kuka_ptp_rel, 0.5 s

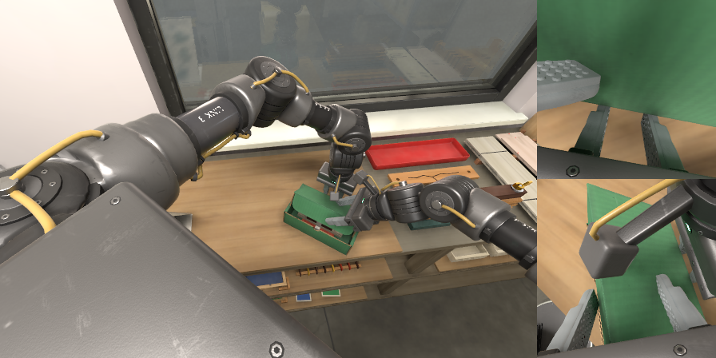R joints 70 6 -95 75 -43 2 58, 515 120 133, -4 63 -77, 100 9 2, 63. L joints 82 13 -117 67 -58 -2 -27, 604 167 73, 10 1 -100, -10 100 0, 34. Torso joints 854. Base. Head 38 52. Camera 109 46 743, 49 38 -78, 61 -79 0

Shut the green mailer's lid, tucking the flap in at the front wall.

R: PTP_REL {A1 -3.21, A2 2.36, A3 -2.07, A4 6.92, A5 7.04, A6 -11.56, A7 -4.97}
R: GRIP(62.1)
L: PTP_REL {A1 0.01, A2 0.05, A3 0.00, A4 0.07, A5 0.01, A6 -0.03, A7 0.01}
